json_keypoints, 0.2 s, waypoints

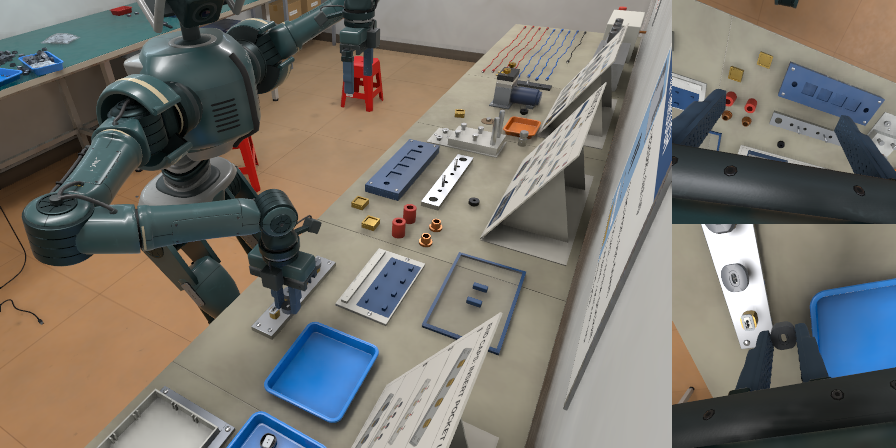R 390 -318 72, 0 0 -100, 100 -3 0, 24. L 345 172 322, 0 0 -100, 0 100 0, 110. Base. Camera 740 -846 725, -33 73 -60, 92 40 -3
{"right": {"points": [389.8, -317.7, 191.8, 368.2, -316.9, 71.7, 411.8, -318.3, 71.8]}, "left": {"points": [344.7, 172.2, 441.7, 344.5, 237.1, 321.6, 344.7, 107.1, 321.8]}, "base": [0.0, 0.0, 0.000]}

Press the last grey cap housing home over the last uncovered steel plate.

{"right": {"points": [357.4, -310.5, 184.3, 342.0, -308.2, 64.3, 371.6, -311.7, 64.2]}, "left": {"points": [344.3, 172.0, 441.8, 344.2, 236.9, 321.7, 344.4, 106.9, 321.8]}}
